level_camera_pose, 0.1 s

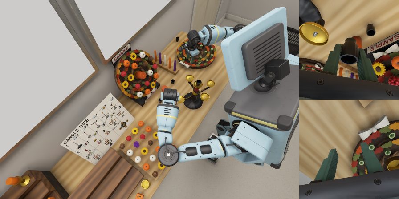R 212 935 819, 0 100 -1, -44 1 90, 44. L 41 925 489, 4 92 40, -99 -1 10, 30. Base. Camera 1113, -9 88 46, 99 11 0
R553734455500600499456501590044 L510731372504592540401499510030 B500500500

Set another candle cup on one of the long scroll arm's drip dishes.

L511730372505592539401499515001
